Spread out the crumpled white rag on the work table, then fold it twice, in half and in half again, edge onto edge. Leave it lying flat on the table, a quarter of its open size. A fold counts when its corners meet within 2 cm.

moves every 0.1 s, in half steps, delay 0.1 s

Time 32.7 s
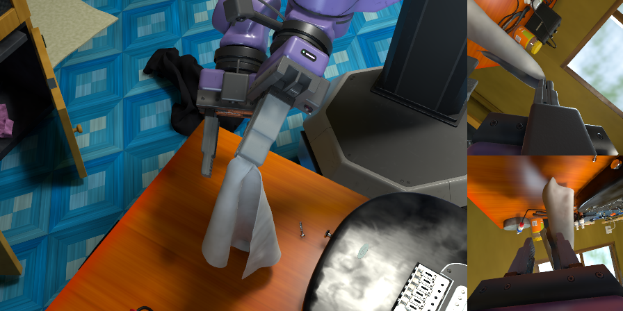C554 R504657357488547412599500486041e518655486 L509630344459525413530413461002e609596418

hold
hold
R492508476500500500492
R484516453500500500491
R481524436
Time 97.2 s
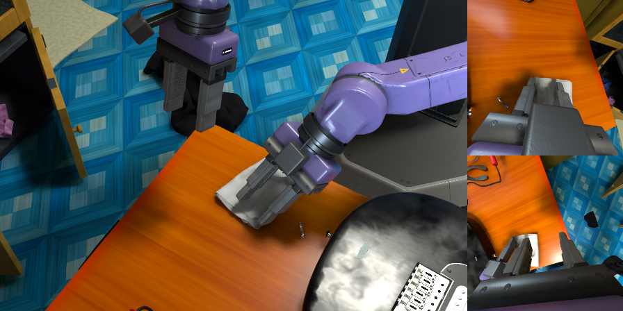C554 R491657381486594468427512567051e502610483 L513687364439572467439484577037e626627401

L501502498502500501491
hold
hold
hold
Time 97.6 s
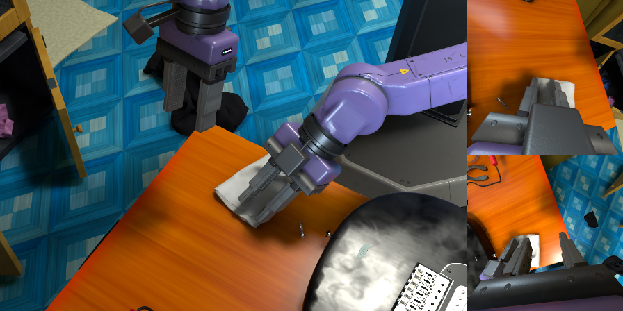C554 R491657382486594468427512567051e502610483 L513687364438572467439483577028e626627401

L501502498496500495500
L500504500489500490500
L500502500
L501502498492500494494
L502502496498500499500
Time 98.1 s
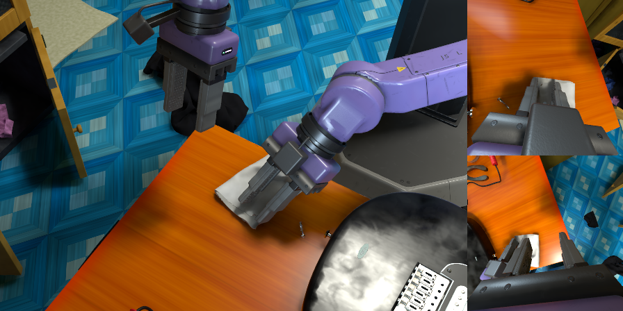C554 R491657381486594468427512567051e502610483 L513687364441572465438488578028e625626402

L503500495503500504496
L505500496504500505500
L504500497506500505500
hold
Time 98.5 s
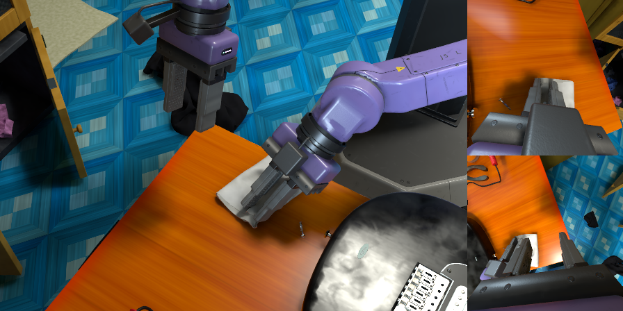C554 R491657381486594468427512567051e502610483 L513687363441572464438488578018e625626401

hold
L500500500
hold
hold
L500494500
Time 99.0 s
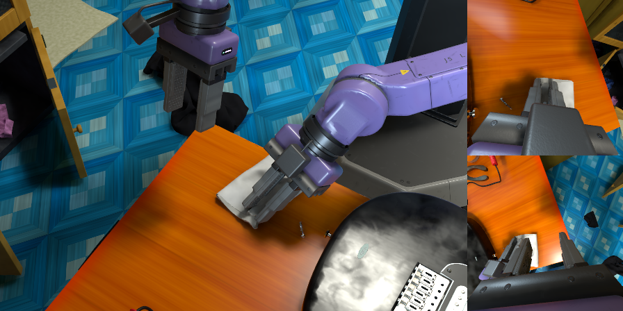C554 R491657381486594468427512567051e502610483 L514687363439572466439485578018e626626401

L500484500500500500524
L501460503
L503440506
L504444505
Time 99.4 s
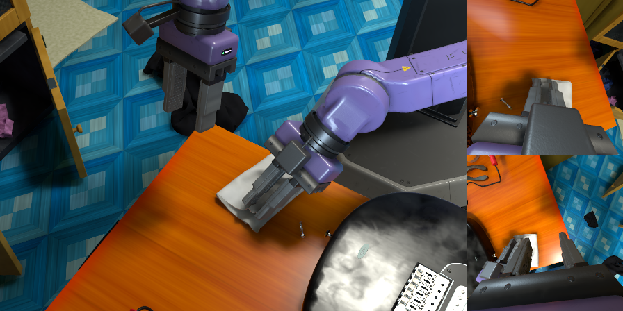C554 R491657381486594468427512567051e502610483 L514684363439572466439485578018e626625400

hold
hold
hold
hold
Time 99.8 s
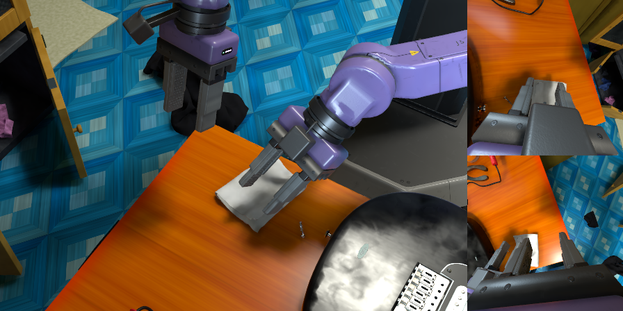C554 R491657381486594468427512567051e502610483 L514678364439572466439485578042e628621398

hold
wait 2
L506488505502504483500
L511478510503510468500e476484517
L515466515505514455500e457478527
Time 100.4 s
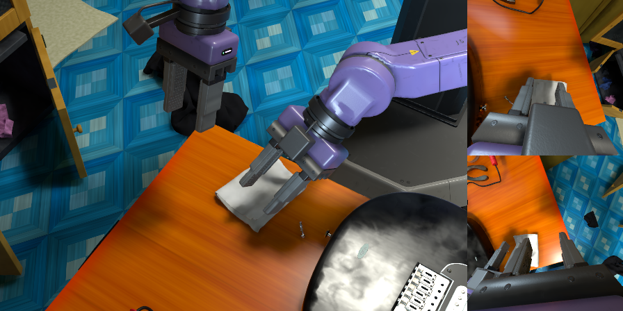C554 R491657381486594468427512567051e502610483 L515678364442574466439487578042e628621398

L516466517507516452500
L513474514506512463500
hold
hold
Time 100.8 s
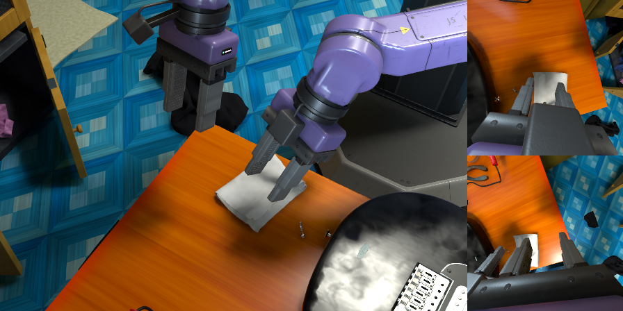C554 R491657382486594468427512567051e502610483 L517673366458586473443498582042e621618403

hold
hold
hold
L487520491496508516500
L475540483492518532503
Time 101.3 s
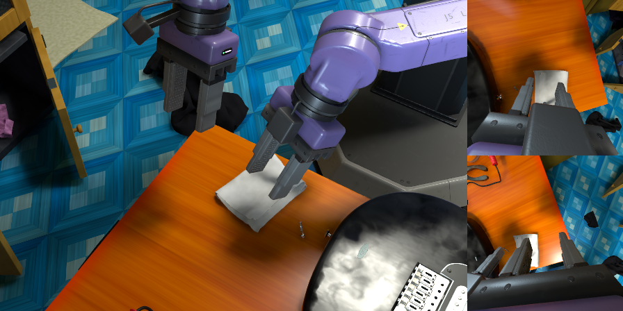C554 R491657381486594468427512567051e502610483 L517673366460587473444499583042e620617404

L468560474489524544500
L467564472488524545500
L473558479490518533500
L481548485
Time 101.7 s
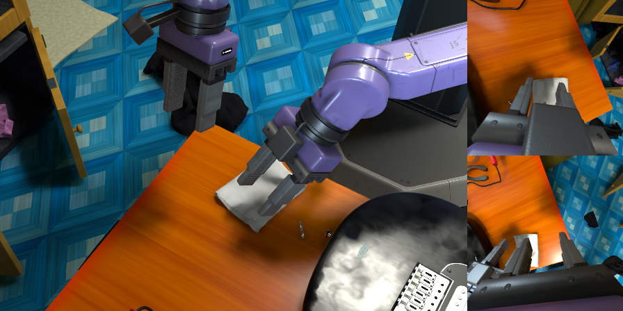C554 R491657381486594468427512567051e502610483 L513680363442578475453494588045e624623402

L490534493
L495524497
hold
L501508498
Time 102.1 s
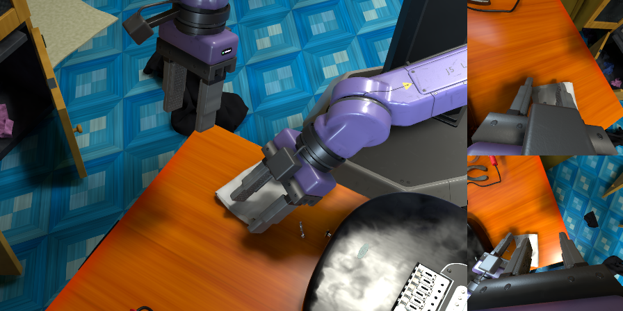C554 R491657381486594468427512567051e502610483 L510686361435572475457493590045e623628404

hold
hold
L500500500
hold
L500500500502500501490
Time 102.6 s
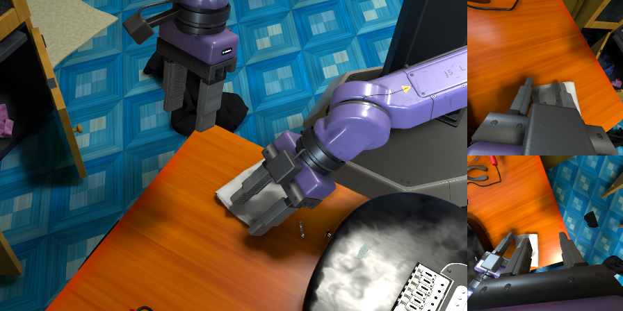C554 R491657381486594468427512567051e502610483 L510687361435572475457493590045e623629404

L500502500502500501490
L500502500504500502492
L501500498504500502500
L501500498505500503503
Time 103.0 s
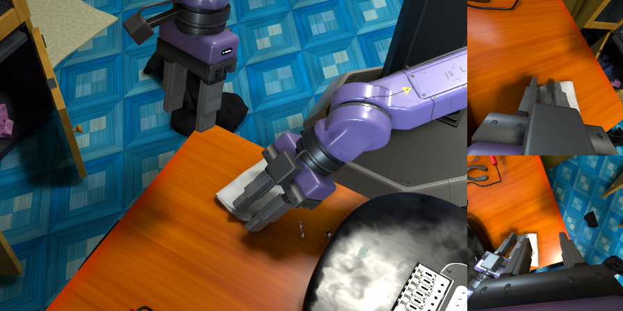C554 R491657381486594468427512567051e502610483 L510687361435572476457491590028e623629404

hold
L501500498
hold
hold
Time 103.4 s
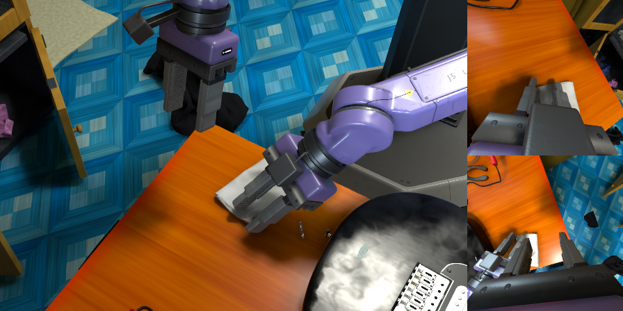C554 R491657381486594468427512567051e502610483 L510687361434571477457489590031e623629404

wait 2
L501494498
L502484501500500500511
L506458505e523484478
L511438510
L511444510
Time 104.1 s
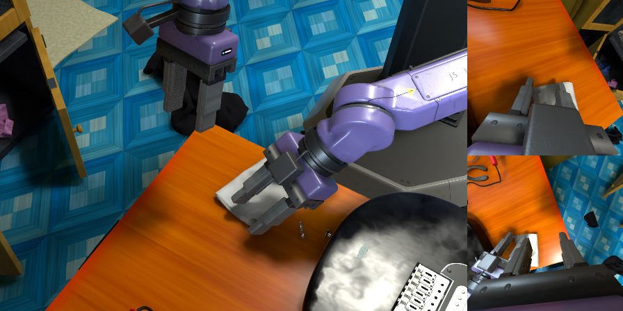C554 R491657381486594468427512567051e502610483 L511685361434572477457489590042e624628403

L508464506
hold
hold
hold
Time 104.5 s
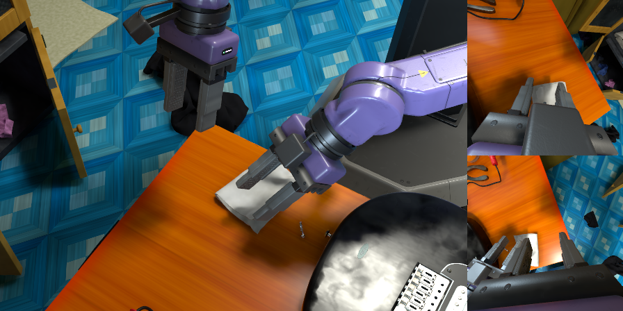C554 R491657381486594468427512567051e502610483 L512678362434571477457489590042e627625399

hold
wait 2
L509486509503492486500
L519472516505484469500
L526458525507478456500
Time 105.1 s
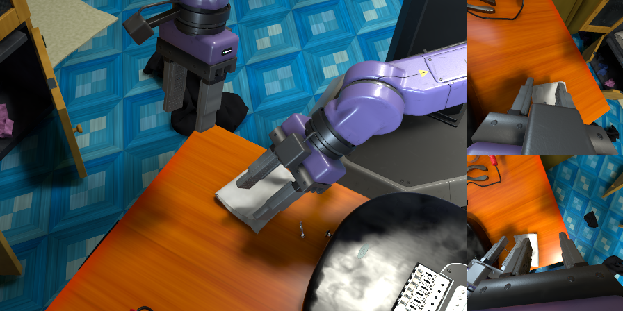C554 R491657381486594468427512567051e502610483 L512678362435572477457489590042e627625399

L530458525507476452500
L522468518506482463500
L515480510
hold
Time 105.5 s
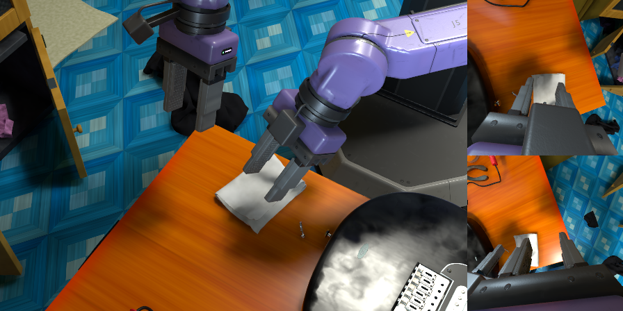C554 R491657382486594468427512567051e502610483 L516672366455585474446497584042e621617403

hold
hold
hold
R524526488496474507460 L539486482503494495500
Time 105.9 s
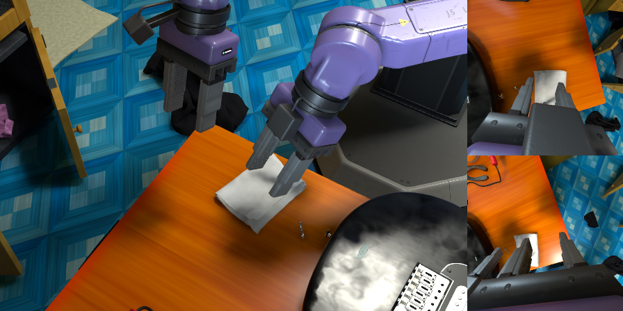C554 R491657381486594468427512567051e502610483 L517671366459587474444499583042e620616404

R551552475494448512460 L576472463507488490500e552480457
R574572457491432518467 L602464442509484487500e570476448
R582578446491430518500 L604470434511482488500e564482454
R579576435492438516500 L594478427509484487500e548488468
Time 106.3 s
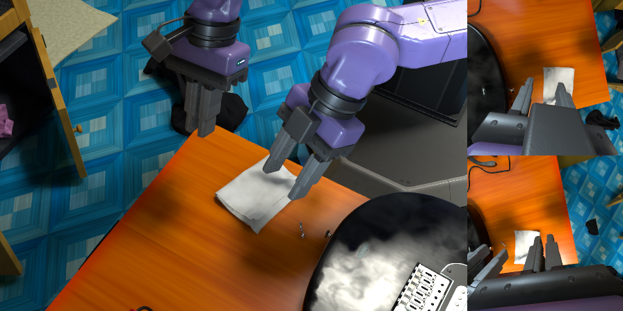C554 R496662379489592464415510551000e503613482 L525668362464589474440499580042e625613399

R575574429493444514500 L583486423508486488500e536492478
R574572423494448512500 L576494422508488488500e525498486
R571572424494452512500 L571496424507490490500e519498490
R555568438495466509500 L552498443e511500492
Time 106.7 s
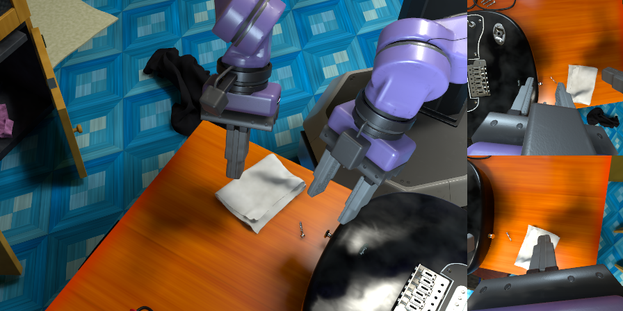C554 R508674368494590458402503521000e509620475 L538665351471593475434500575042e632612395

R531564458 Le505500496
R512550472 L512500486501498498500
R501534480 L504500497
R500522482
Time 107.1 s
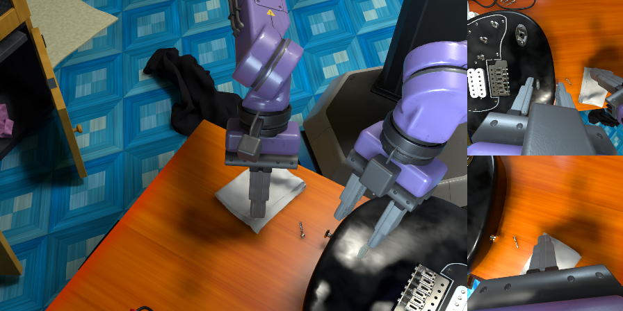C554 R515684360497589455400500507000e518625468 L545665344475594477432500573042e634612394

R500514482
R500512487
R498510490
R498508495
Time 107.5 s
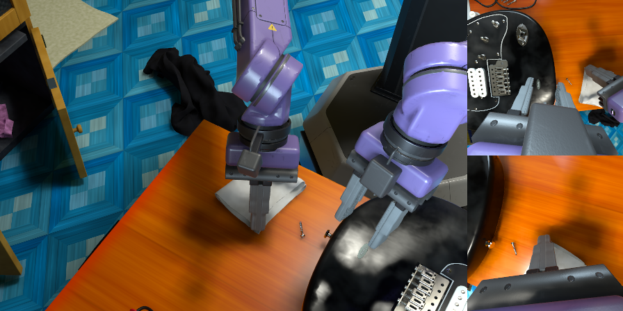C554 R515687357497589455400500507000e522626465 L545665344475594477432500573042e634612394

R499506497
R500502500
R500494500
R500474504
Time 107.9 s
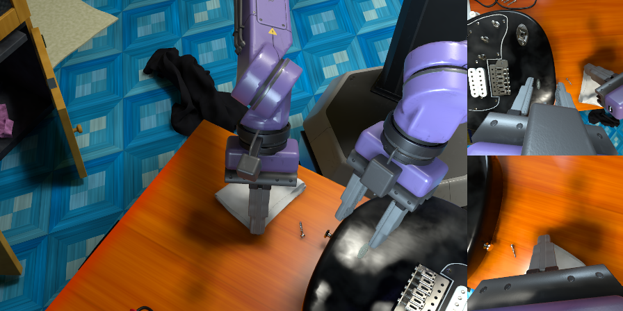C554 R515688357497589455400500507000e524627464 L545665344475594477432500573042e634612394

R496452512
R480428539
R464420565
R465438563
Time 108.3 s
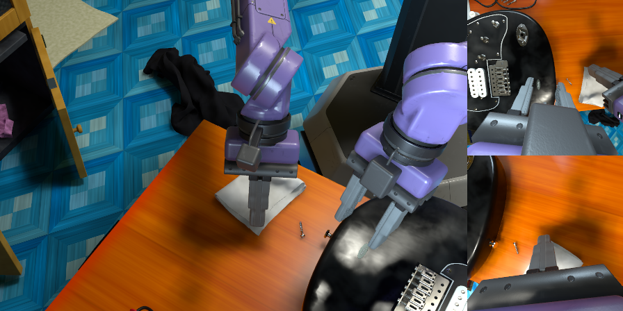C554 R514682358497589455400500507000e519624466 L545665344475594477432500573042e634612394

R477462544
hold
L501500498
hold
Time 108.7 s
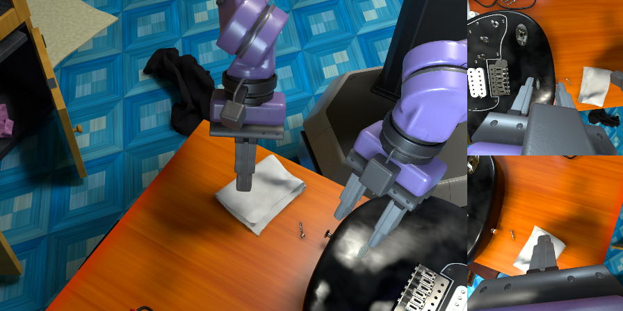C554 R510675366497589455400500507000e510620474 L545665344475594477432500573042e634612394

hold
hold
hold
R511522479
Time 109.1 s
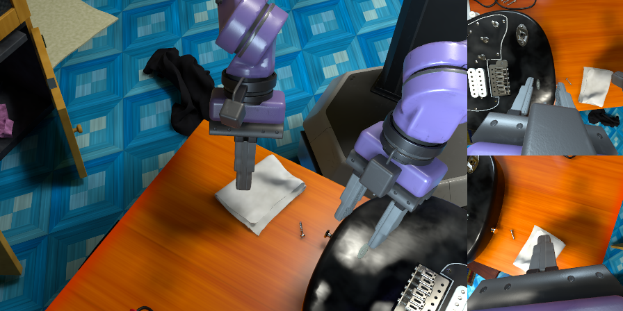C554 R510674366497589455400500507000e509620475 L545665344475594477432500573042e634612394

R521544459
R525560448
R522562448
R515552463
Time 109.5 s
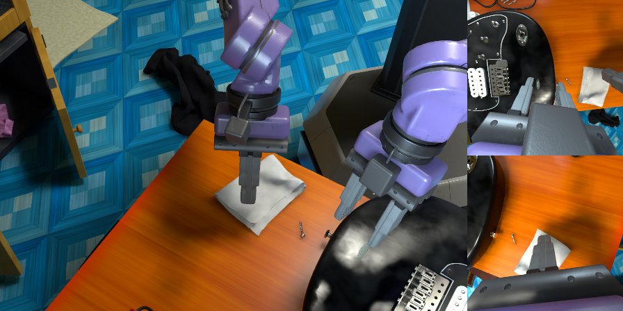C554 R512679362497589455400500507000e515622470 L545665344475594477432500573042e634612394

R508540475
R504528484
R501520489
R500512491
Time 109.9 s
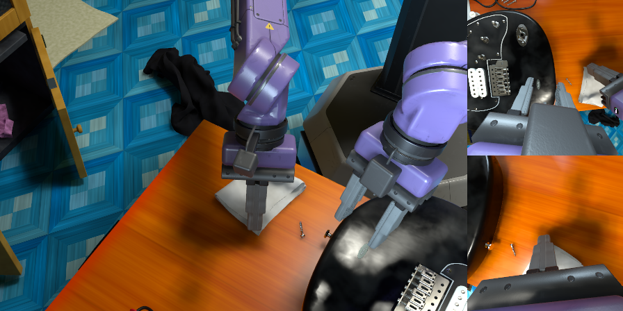C554 R514686357497589455400500507000e523626464 L545665344475594477432500573042e634612394

R499508493
R500506496
R499506497
hold
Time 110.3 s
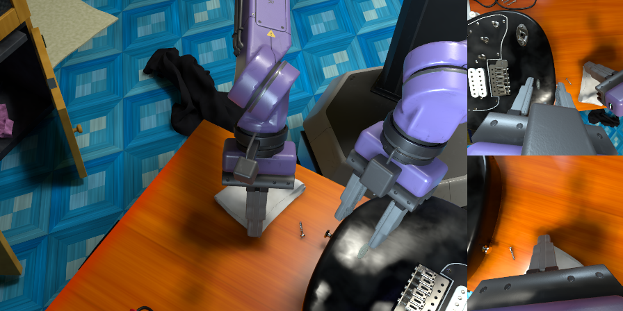C554 R514688355497589455400500507000e526626463 L545665344475594477432500573042e634612394

hold
hold
R500494500
R499480502
R493450510
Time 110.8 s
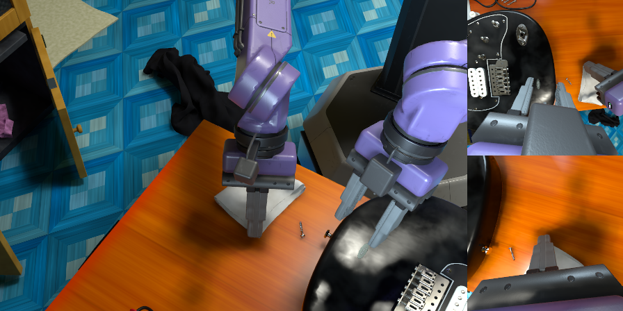C554 R514688355497589455400500507000e526626462 L545665344475594477432500573042e634612394

R486422522500500500521
R471406543
R456406563503500499529
R442412581505500498500
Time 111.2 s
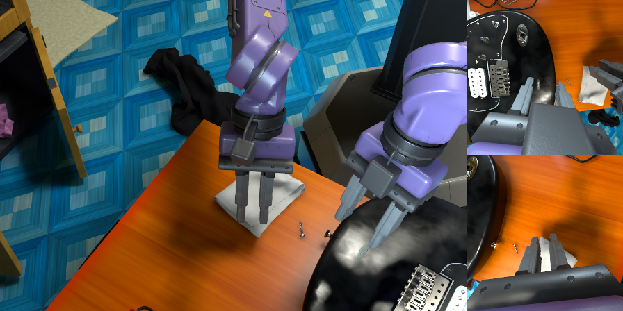C554 R512679358496589455400500507021e519622466 L545665344475594477432500573042e634612394

R432416591507498499514
R428420600507498499500e423466588
R429424598507498499500
R446444573505500498500
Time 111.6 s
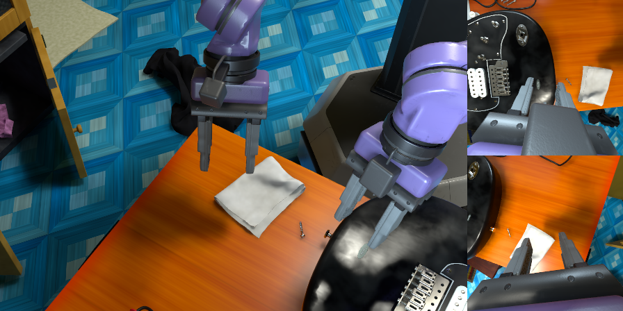C554 R503665370497590457400499507050e506615478 L545665344475594477432500573042e634612394

hold
hold
R497498505
hold
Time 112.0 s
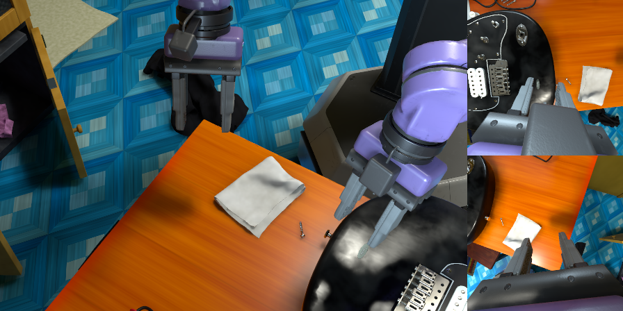C554 R496659379497591459400500507050e501613486 L545665344475594477432500573042e634612394

hold
hold
hold
hold
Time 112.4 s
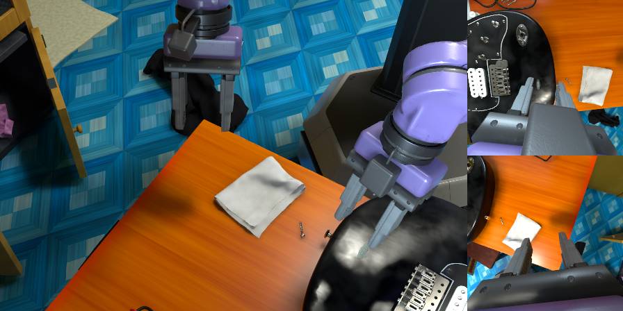C554 R496659380497591459400500507050e500612486 L545665344475594477432500573042e634612394

hold
hold
hold
hold
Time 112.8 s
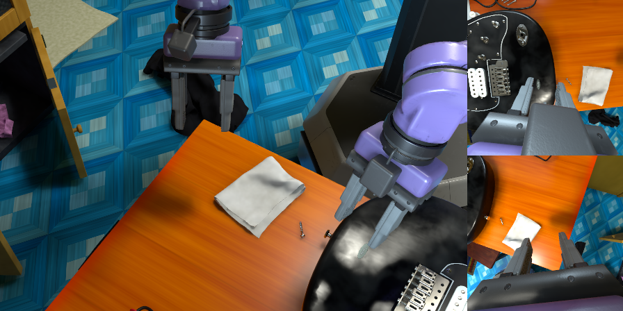C554 R496659380497591459400500507050e500612486 L545665344475594477432500573042e634612394

hold
hold
hold
hold
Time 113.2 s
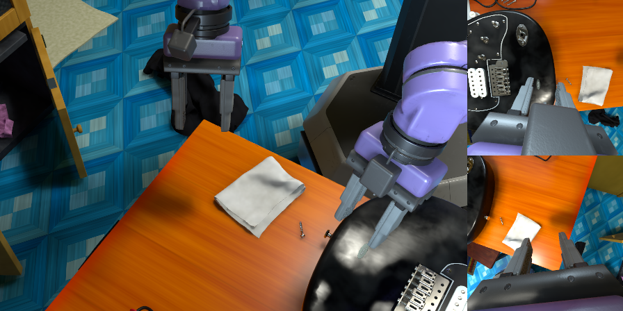C554 R496659380497591459400500507050e500612486 L545665344475594477432500573042e634612394

done
